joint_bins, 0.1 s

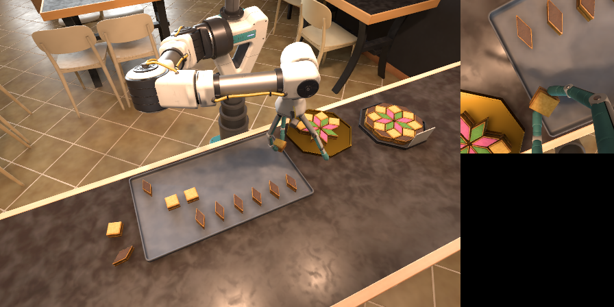R joints 116 35 -95 101 -75 93 35, 499 -64 74, 0 -1 -100, -85 -52 1, 113, tips 0 -138 177, 22 12 202, -22 12 202. Torso joints 240. Base. Camera 950 -452 721, -59 26 -77, 44 90 -4

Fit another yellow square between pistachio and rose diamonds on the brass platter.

126 117 129 123 127 126 124 143 128 128 128 128 128 128 128 128 128 128 128 128 128
